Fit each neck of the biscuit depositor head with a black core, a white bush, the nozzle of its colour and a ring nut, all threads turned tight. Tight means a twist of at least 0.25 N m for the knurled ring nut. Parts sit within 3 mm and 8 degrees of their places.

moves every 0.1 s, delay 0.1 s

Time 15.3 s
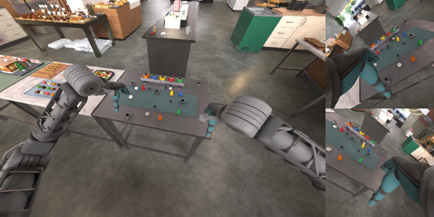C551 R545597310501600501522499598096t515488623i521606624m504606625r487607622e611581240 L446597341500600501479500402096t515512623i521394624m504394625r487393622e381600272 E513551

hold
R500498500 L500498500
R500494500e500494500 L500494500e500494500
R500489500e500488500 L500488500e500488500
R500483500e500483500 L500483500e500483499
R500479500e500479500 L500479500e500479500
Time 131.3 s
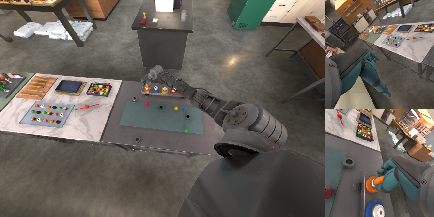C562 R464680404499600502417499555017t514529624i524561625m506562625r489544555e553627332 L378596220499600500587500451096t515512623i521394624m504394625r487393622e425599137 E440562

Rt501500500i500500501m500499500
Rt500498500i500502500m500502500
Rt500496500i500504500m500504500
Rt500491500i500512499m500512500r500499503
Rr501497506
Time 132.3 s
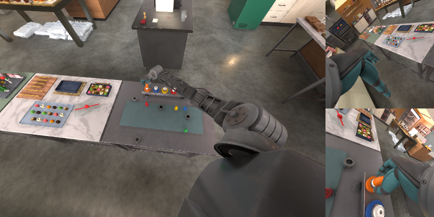C562 R464680404500600502417499555038t515520624i524573625m506574626r490540564e553627332 L378596220499600500587500451096t515512623i521394624m504394625r487393622e425599137 E440562

R500499500
R500496500
R500490500
R502480499
R504469498500501500500
R514469494500503500500
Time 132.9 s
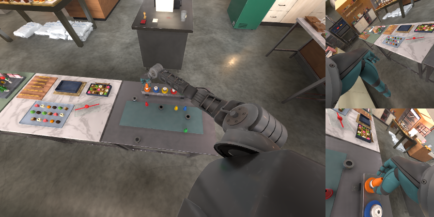C562 R464675404499600502417499555038t515521624i524573625m506574626r490540566e554626332 L378596220499600500587500451096t515512623i521394624m504394625r487393622e425599137 E440562

R527478487500505500500
R539491479499507500500
R545501476499508500500
R546507475500509500500
R547510475500509500500
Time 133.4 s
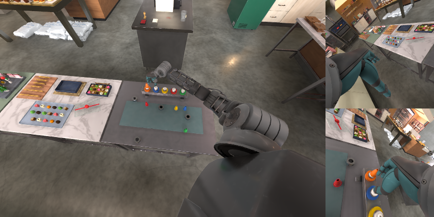C562 R480666396499600502423498563038t515521624i524573625m506574626r490540566e574627329 L378596220500600500587500451096t515512623i521394624m504394625r487393622e425599137 E440562

R547511474499509500500
R547512475499509499500
R547513475500509499500
R546515475500509499500
R546516475500509500500
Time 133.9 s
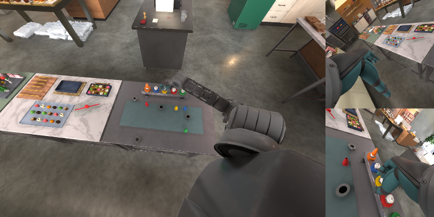C562 R505672382499600502434498575038t515521624i524573625m506574626r490540566e597629312 L378596220500600500587500451096t515512623i521394624m504394625r487393622e425599137 E440562

R546516475500509500500
R545517475499509499500
R545518475499508499500
R543520476500508500500
R542521476500508500500
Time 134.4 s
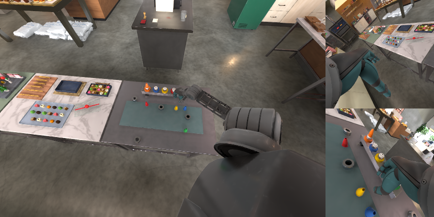C562 R529681369500600501448499585038t515521624i524573625m506574626r490540566e611628287 L378596220499600500587500451096t515512623i521394624m504394625r487393622e425599137 E440562

R534524481500507500500
R520528488
R509529494
R503524498500501500500
R501517500
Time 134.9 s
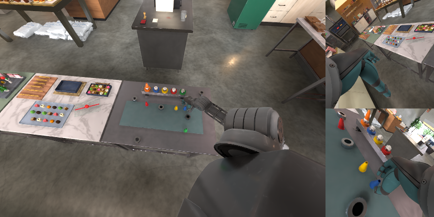C562 R544695361499600501456499590038t515521624i524573625m506574626r490540566e615627271 L378596220499600500587500451096t515512623i521394624m504394625r487393622e425599137 E440562

R500511500
R499506500
hold
hold
hold
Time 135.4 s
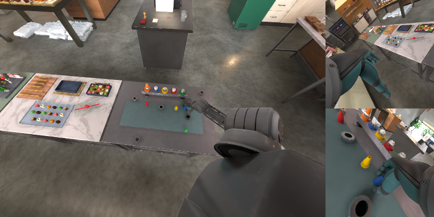C562 R544700361499600501456498590038t515521624i524573625m506574626r490540566e613628271 L378596220499600500587500451096t515512623i521394624m504394625r488393622e425599137 E440562

Rt500504500i500495500m500494500
hold
Rt500504500i500495500m500494500
Rt500504500i500495500m500494499
Ri500495500m500494499
Rt500503500i500495500m500494500
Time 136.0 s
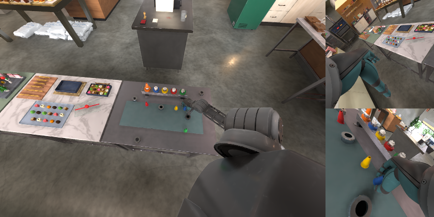C562 R544700361499600501456498590025t515526624i524566625m506566625r490540566e613628271 L378596220499600500587500451096t515512623i521394624m504394625r487393622e425599137 E440562

Rt500504500i500495500m500495500
Rt500504500i500495500m500496500
Rt500499500i500494500m501500500
Rt500504499i499498499m500498499
Rt501509498i499497499m500497499r500500498
